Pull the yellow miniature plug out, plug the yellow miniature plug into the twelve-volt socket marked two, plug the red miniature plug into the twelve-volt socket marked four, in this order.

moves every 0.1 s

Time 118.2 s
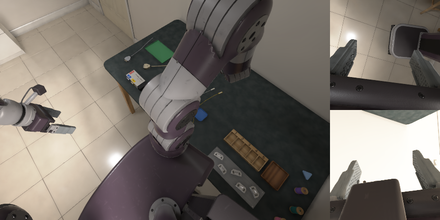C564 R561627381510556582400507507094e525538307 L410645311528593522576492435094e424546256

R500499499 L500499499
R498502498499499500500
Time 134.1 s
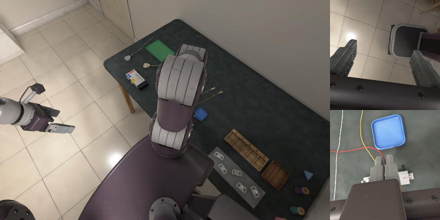C564 R541706344541581542565506424007e523594339 L410644311528593522576492435094e424545255

R501514497503498488500e478535513 Le500500500
R499509498502498493500e483523508
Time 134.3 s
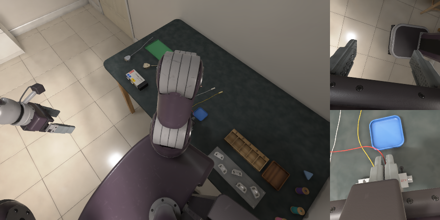C564 R541709344548576544567502425007e518601342 L410644311528593522576492435094e424545255

R499504498501499497500
hold
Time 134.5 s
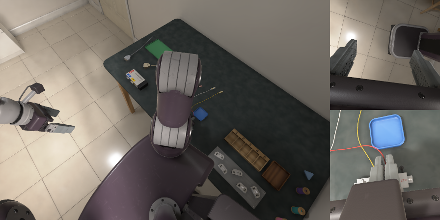C564 R541710344549574545567500426007e517603342 L410643311528593522576492435094e424544255

R500499499
hold
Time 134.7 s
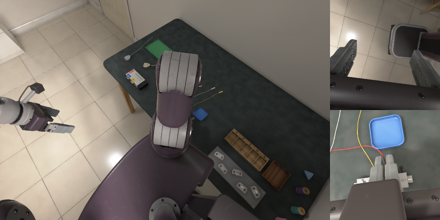C564 R541710344549574545567500426007e516603343 L410643311528593522576492435094e424544255

hold
R500503499
R499506498500501500500e497508505 Le500499500
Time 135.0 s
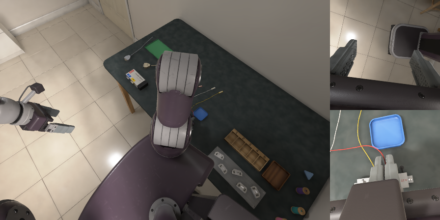C564 R541710344549574545567500426007e516604343 L410643311528593522576492435094e424544255

R499506498e496509507
R498504498e497507506 Le500500500
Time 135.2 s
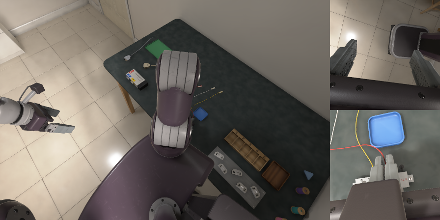C564 R541712344550574545567500425007e515606344 L410643311528593522576492435094e424544255

R498502497e497505505
R497500496e496503505
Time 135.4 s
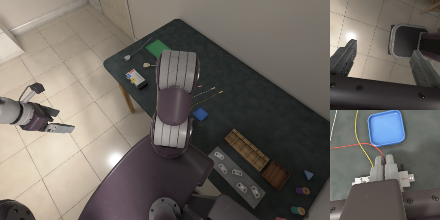C564 R541713343550574545567500425007e515607345 L410643311528593522576492435094e424544255

R497499496e495503505
R495498494e492502504
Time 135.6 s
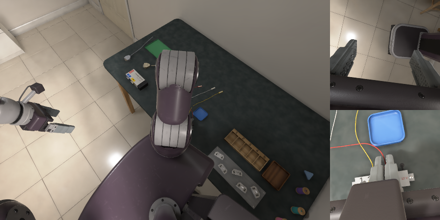C564 R540713343550574545567500425007e513608346 L410643311528593522576492435094e424544255

R491498491
R488498488
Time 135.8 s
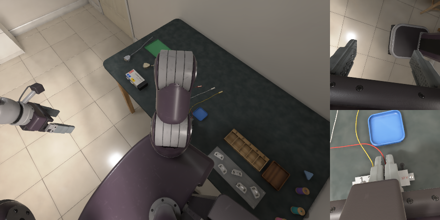C564 R539712342551573546566500425007e510609346 L409643311528594522576492435094e423544254

R488498487
R491499489
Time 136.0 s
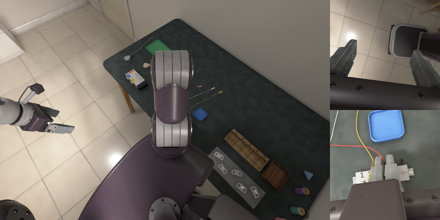C564 R537712341551573546567500425007e506609346 L409643311528594522576492435094e423544254

R494499492
R495499493
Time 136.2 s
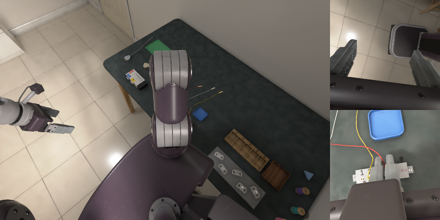C564 R537712340551573546566500425007e505609346 L409643311528593522576492435094e424544254

hold
hold
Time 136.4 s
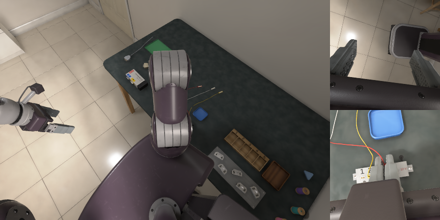C564 R537712340551573546567500425007e504609346 L409643311528593522576492435094e424544255

hold
hold
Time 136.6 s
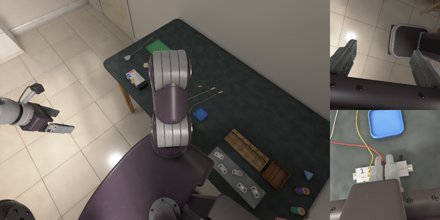C564 R537712340551573546567500425007e505609346 L410643311528593522576492435094e424544255

R499500497
R501500498498500502500
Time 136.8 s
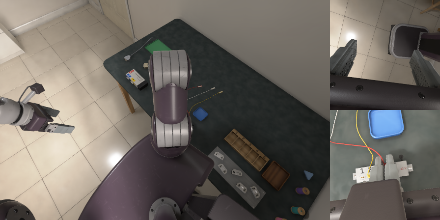C564 R537712340551573546567500425007e505609346 L410643311528593522576492435094e424544255

R502497499495500505500
R501494499493500507500
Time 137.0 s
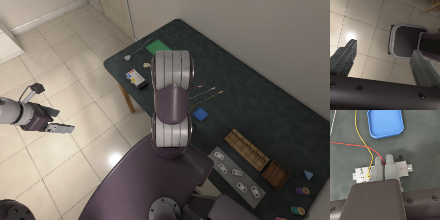C564 R537712340548576543566500425007e510607347 L410643311528593522576492435094e424544255

R499493498491500510500
R497493497489500513500
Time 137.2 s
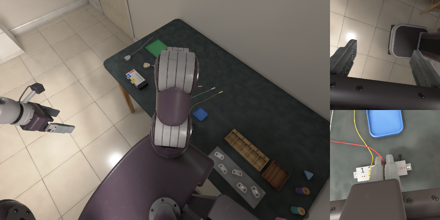C564 R537710340543582538566500425007e515601347 L410643311528593522576492435094e424544255

R495495496487500515500
R494497495487500515500
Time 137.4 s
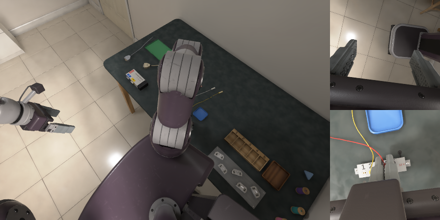C564 R536709340535589530567500425007e522594347 L410643311528593522576492435094e424545255

R495500496487500515500
R497502498488500515500
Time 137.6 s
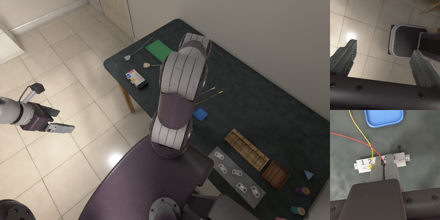C564 R534709339525594522567500425007e527589346 L410643311528593522576492435094e424545255

R499503499490500512500
R501503499493499508500
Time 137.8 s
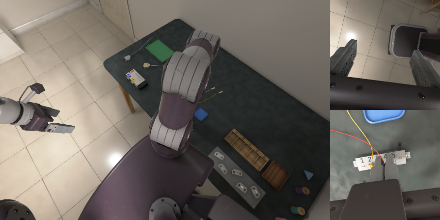C564 R534710339516598515567500425007e532587346 L410643311528593522576492435094e424544255

hold
R500500499499500501500
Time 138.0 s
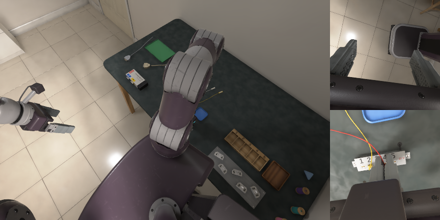C564 R534710339513598512567500426007e533586345 L410643311528593522576492435094e424544255

hold
hold
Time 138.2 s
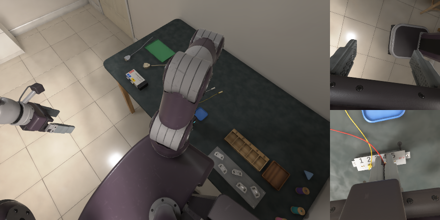C564 R534710339513598511567500426007e533586345 L410643311528593522576492435094e424544255

R500500499498500503500
R499501499496500505500
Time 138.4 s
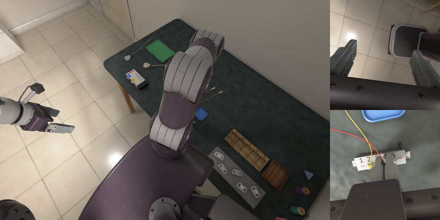C564 R534711339512599510567500426007e534586345 L410643311528593522576492435094e424544255

R500501499497500504500
R500501499
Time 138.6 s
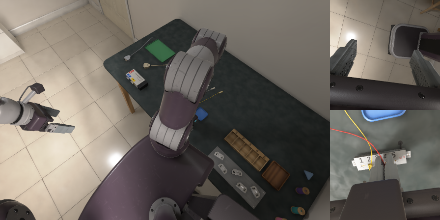C564 R534711339509599508567500426007e535586345 L410643311528593522576492435094e424544255

hold
hold
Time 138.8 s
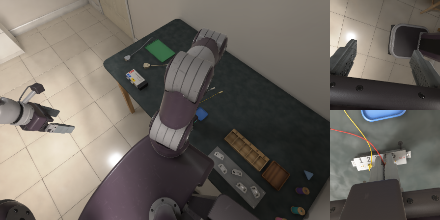C564 R534711339508599508567500426007e535586345 L410643311528593522576492435094e424544255

hold
hold
R500500499
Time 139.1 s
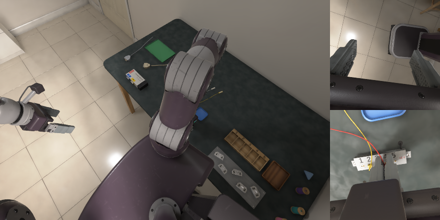C564 R534711339508599508567500426007e535586345 L410643311528593522576492435094e424544255

R500502499
R500503498
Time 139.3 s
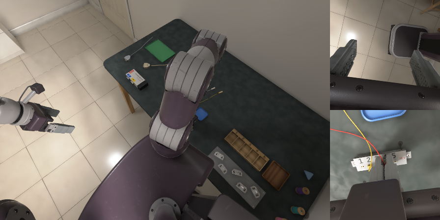C564 R534712339508599508567500426007e535586346 L410643311528593522576492435094e424544255

hold
R500501498
R500501499
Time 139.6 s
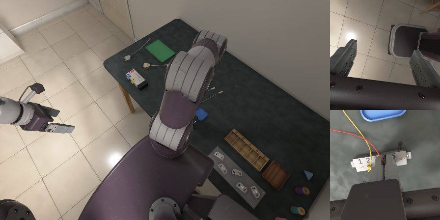C564 R534712339508599508567500426007e536587346 L410643311528593522576492435094e424544255

hold
R500502499
R500504499
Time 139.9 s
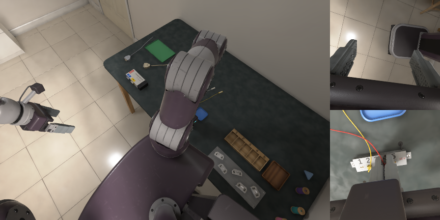C564 R534713339508599508567500426007e536587346 L410643311528593522576492435094e424544255

R500505499
hold
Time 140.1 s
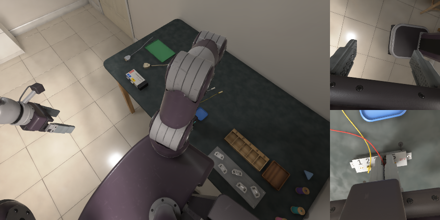C563 R534713339508599508567500426007e536588346 L410643311528593522576492435094e424545255

hold
R500500499
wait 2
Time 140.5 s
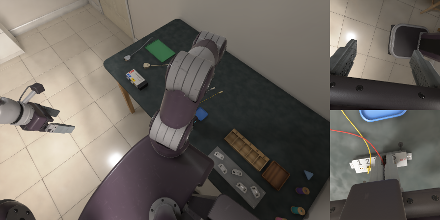C564 R534713339508599508567500426007e536588346 L410643311528593522576492435094e424544255

R500500499500500500510
R500500499500500500509
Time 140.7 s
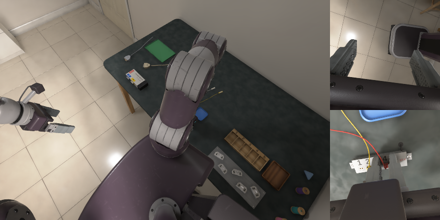C564 R534714339508599508567500426017e536588346 L410643311528593522576492435094e424544255

hold
hold
R500494499501500500500
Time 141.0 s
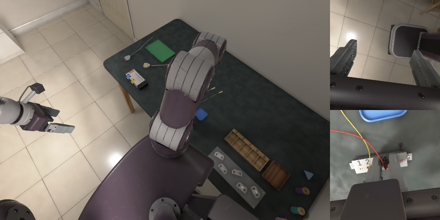C564 R534714338508599507567500426016e536589346 L410643311528593522576492435094e424544255

R500485499502500499500
R500473499503500496500
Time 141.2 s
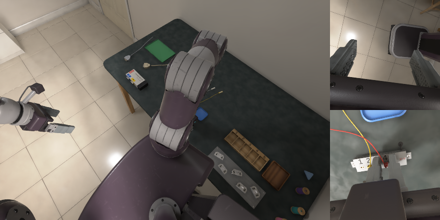C564 R534711338509599509567501426016e535586345 L410643311528593522576492435094e424544255

R500463499505500494500
R500459499507500493540
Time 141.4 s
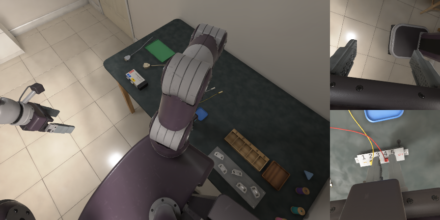C564 R534704338513598512567500426016e532579343 L410643311528593522576492435094e424544255

R500461499508500491540
R500467499507500491540
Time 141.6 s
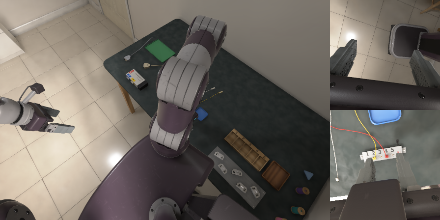C564 R534696338519597518567501426055e529572340 L410643311528593522576492435094e424544255

R500476499506500493539
R500485500504500496500
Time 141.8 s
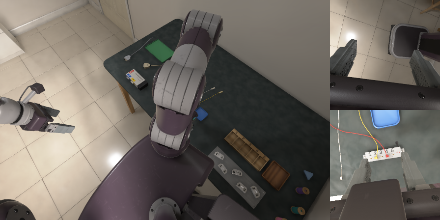C563 R534691338523595521567500426056e525568338 L410643311528593522576492435094e424544255

hold
R501498499
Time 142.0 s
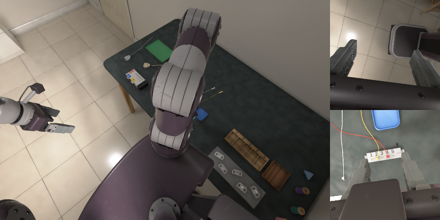C564 R534689339525594523567501426070e524566337 L410643311528593522576492435094e424544255

hold
hold
